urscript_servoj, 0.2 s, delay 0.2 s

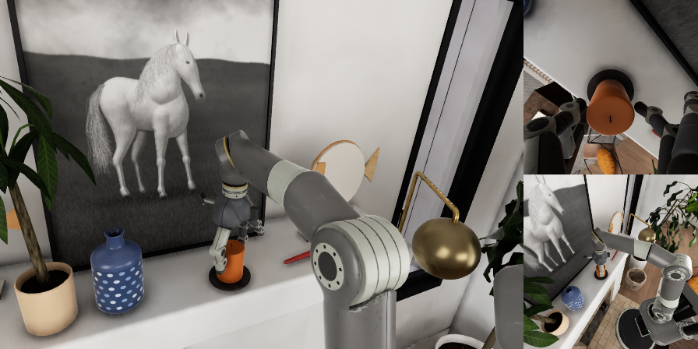R joints 54 10 11 84 -35 104 19, 430 -351 77, -1 0 -100, -9 -100 0, 84, tips 0 -55 176, 30 121 160, 0 52 179, -30 121 160. Torso joints 920. Camera 171 304 598, 27 -88 -38, -94 -32 9
servoj([0.9350, 0.1734, 0.1870, 1.4645, -0.6046, 1.8191, 0.3363])
rq_move(115)
set_thumb([0.000, -0.055, 0.176])
set_index([0.030, 0.121, 0.160])
set_middle([0.000, 0.052, 0.179])
set_ring([-0.030, 0.121, 0.160])
set_torso([0.920])

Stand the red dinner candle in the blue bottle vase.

servoj([0.9335, 0.1734, 0.1850, 1.4449, -0.6168, 1.8457, 0.3225])
rq_move(114)
set_index([0.030, 0.125, 0.157])
set_middle([0.000, 0.053, 0.179])
set_ring([-0.030, 0.125, 0.157])
